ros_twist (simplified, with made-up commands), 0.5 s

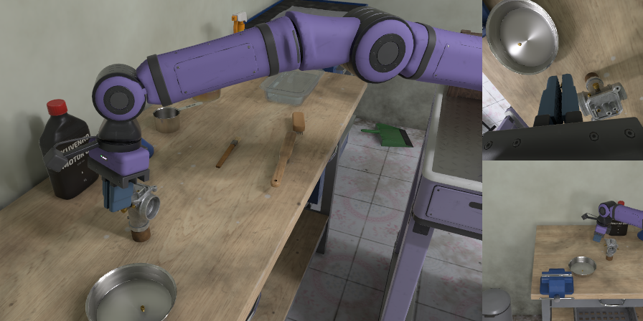R 808 -760 172, 21 -6 -98, -26 -96 0, 4. Camera 1234 -332 622, -76 -35 -55, -42 91 -1

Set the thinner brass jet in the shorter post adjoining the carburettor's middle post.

twist: {linear: {x: -0.142, y: -0.086, z: 0.026}, angular: {x: 0.00, y: 0.00, z: 0.73}}
gripper: {position: 0.006}
